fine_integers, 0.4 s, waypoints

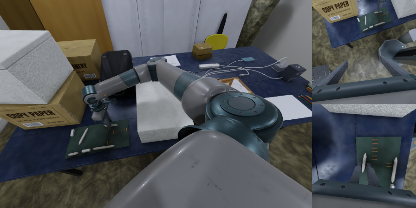R 571 -92 802, -1 0 -100, -75 67 0, 21. L 373 415 1113, 21 -22 -95, -71 -70 0, 128. Base. Head -45 52. Camera 108 -51 1450, 44 -44 -78, -70 -71 0
57109,-9184,80190,12809,-28622,1,2123,37295,41546,111287,27602,-11544,4246,12800,0,0,0,-7786,9014

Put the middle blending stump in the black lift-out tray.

57109,-9184,77590,12723,-28634,-52,2123,37318,41528,111283,27607,-11548,4246,12800,-23,9,1,-7760,8990
